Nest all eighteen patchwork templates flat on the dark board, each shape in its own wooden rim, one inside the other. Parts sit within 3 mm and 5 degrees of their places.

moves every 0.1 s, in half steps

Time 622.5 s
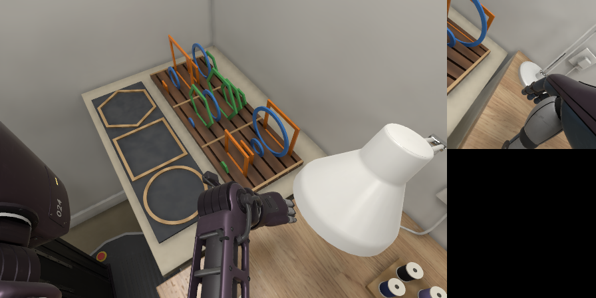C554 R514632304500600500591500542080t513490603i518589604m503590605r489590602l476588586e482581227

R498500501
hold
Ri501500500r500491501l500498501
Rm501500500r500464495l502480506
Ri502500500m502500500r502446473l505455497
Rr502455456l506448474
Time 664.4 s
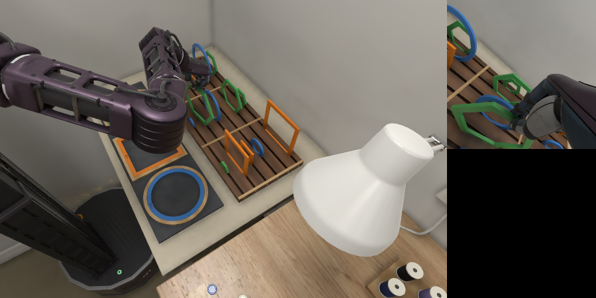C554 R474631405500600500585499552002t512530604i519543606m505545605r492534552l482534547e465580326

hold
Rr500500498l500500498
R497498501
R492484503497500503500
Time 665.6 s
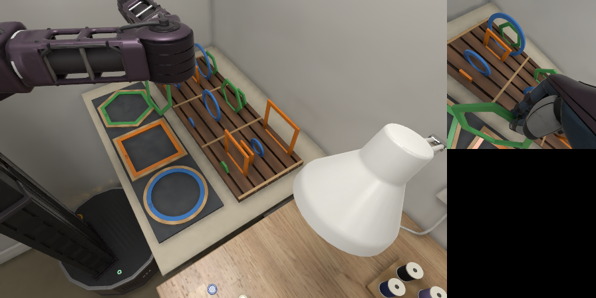C554 R444625416468592480579538548002t512530605i519543606m505545605r492536547l482535543e469565352

R393538538481500533500
R395542538481500531500
R396546537481500531500
R409544531483500528500
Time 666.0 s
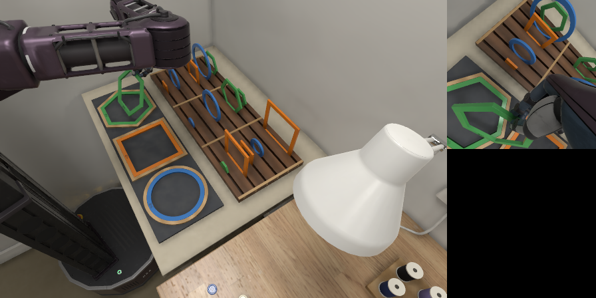C554 R423633423449580468568560541002t512530605i519543606m505545605r492536547l482535543e465572370

R426538525487500523500t503514495i500497498e472450577
R453526516492500516500e475416570
R482512508e485440537
Re499488504
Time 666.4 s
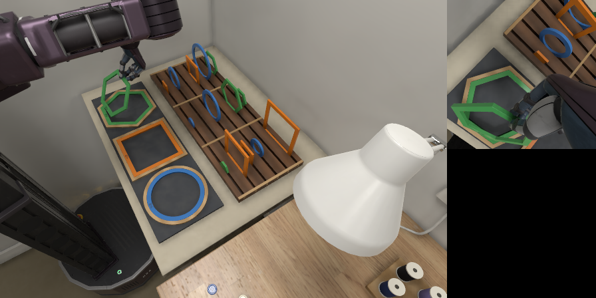C554 R412639426440571463560571537002t512530604i520543606m505546605r492536547l482535543e460564382

hold
hold
R501508503495506496500
R501516503488512493500
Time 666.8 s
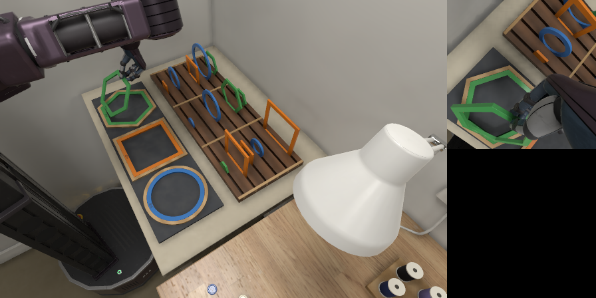C554 R413640426440571463561571535002t512530604i520543606m505546605r492536547l482535543e460564382

R503522503485514490500
R503522503487514490500
R501520503
R499522502497504497500
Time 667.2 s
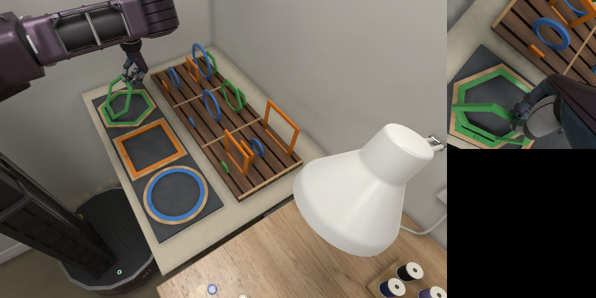C554 R413644427440570462567570524002t512530604i520543606m505546605r492536547l482535543e457566386

R508532507
R518544514
R522552515t504514495i499497498
R520552514
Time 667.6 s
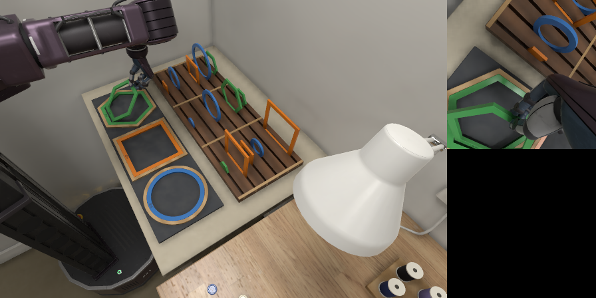C554 R417652429440571462568570523002t512530604i520543606m505546605r492536547l482535543e456572387

R513548510
R509544505500500500500t503510497
R505538504t501503499i499498499m500498499
R501530503501500498500t500498500i500501500m500500499
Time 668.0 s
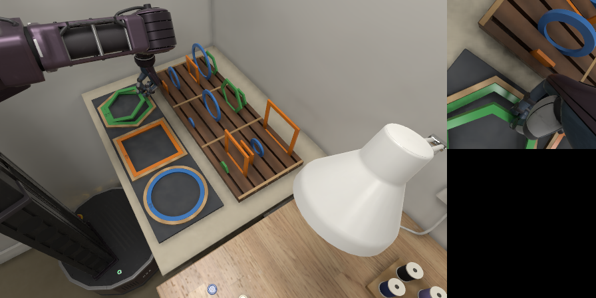C554 R419661430440570462567570523003t512531604i520544606m505547606r492536547l482535543e454578388

R497520501503500493500t500496500i500502500m500503499
R494510500507498488500t500495500i500505501m500505499e494492510
R494504498511496476500t501494500i499511500m500506500r500500501l500499503
R494504498514496469500t501494500i500512499m500504500r500498506
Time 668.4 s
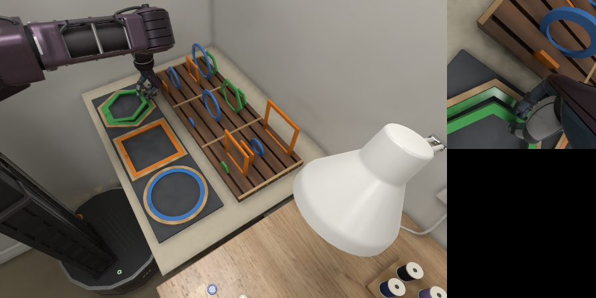C554 R420664431446576464573564526012t512525604i520548607m506552605r492536548l482535543e453578390

R497502501518496464500t501497500i500509497l500498505e492492514
R499500502518496466500t500502500i500502498r500499503l500499502e495500507
R497498501512496475500t500504500i500499500r500500502l500500501
R494500500i500498501r500500502l501500501
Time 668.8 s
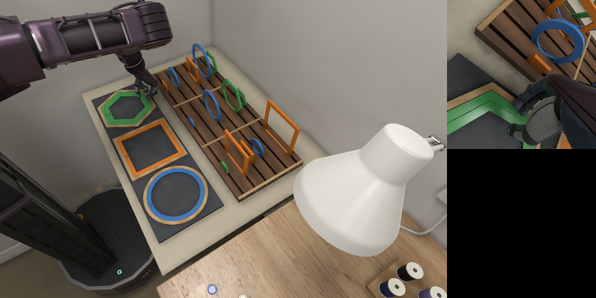C554 R420665431464589471583545533019t512523604i520555605m506554605r492534553l481533547e452577392

R491502496502500494500
R488502493501500498500i500499500r500500502
Rl500500501
Rl500500501
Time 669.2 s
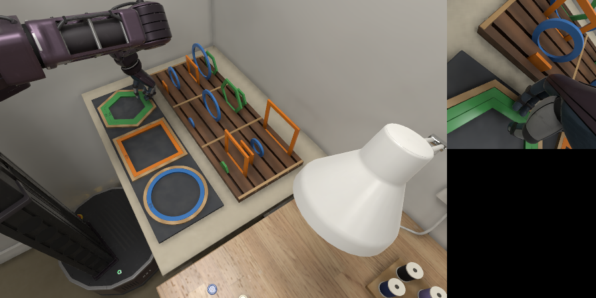C554 R419665430467590472584541535015t512526604i520553605m506554605r492534555l482533548e451577393

Rl500500501
Rl500500501
Rl500500501
R503488503501500498500l500500501
R512468509504498495500
R527446519507496492500
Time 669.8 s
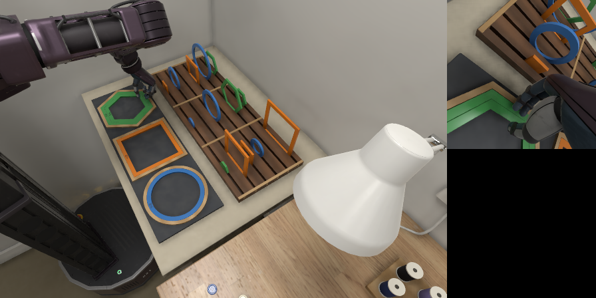C554 R420663431469591473585540535015t512526604i520553605m506554605r492534555l482533550e452575392

R544432530511496489500
R558428540513496488500
R566432545513496488500
R570438551511494487500
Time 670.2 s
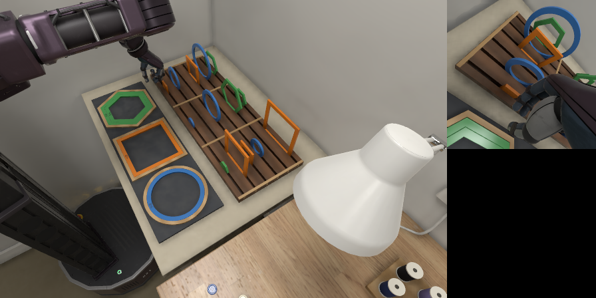C554 R431650438476595480586530541015t512526604i520553605m506554605r492534555l482533550e455566390

R572442552512494485500e505458493
R574448552514494486500e505464493
R576450553514496486500e501472496
R577454556514496486500
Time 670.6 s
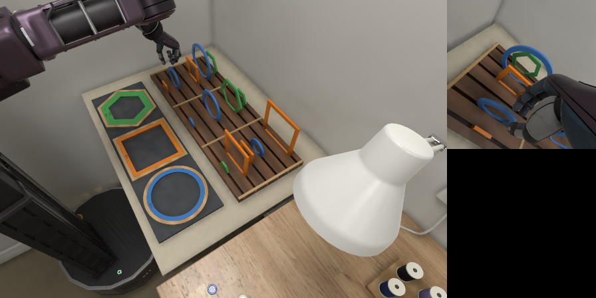C554 R445640448484598486587520546015t512526604i520553605m506554605r492534555l482533550e456559388

R577458556514494486500
R579458556514494486500
R580464555514496486500
R571472549511496487500e492500510
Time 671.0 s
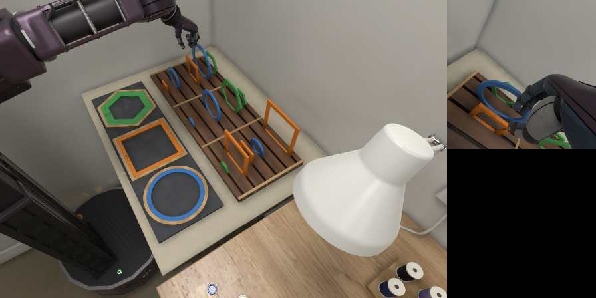C554 R461632459494600494586508550015t512526604i520553605m506554605r492534555l482533550e456558388

R553482540508496490500e490504513
R530492527507498492500e492502510
R513498511e497506507
hold
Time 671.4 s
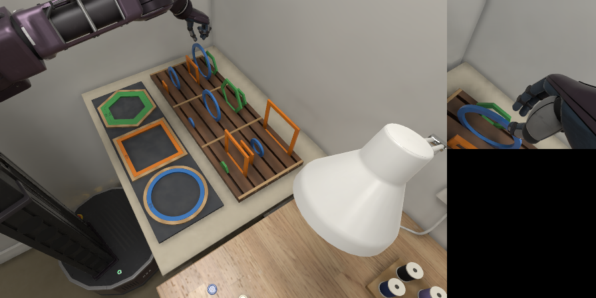C554 R472629466500600500585500552015t512526604i520553605m506554605r492534555l482533550e454559390

hold
hold
R496500500
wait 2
R494500500
